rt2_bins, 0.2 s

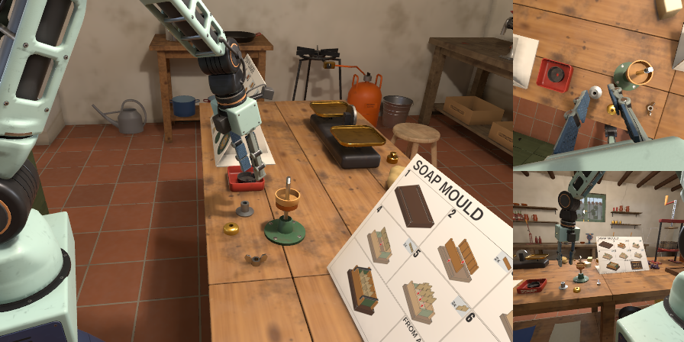R 505 200 145, 29 7 -95, 26 -96 1, 44. Camera 180 -560 577, 36 80 -47, 92 -39 3

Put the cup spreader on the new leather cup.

0 122 139 97 127 128 138 173
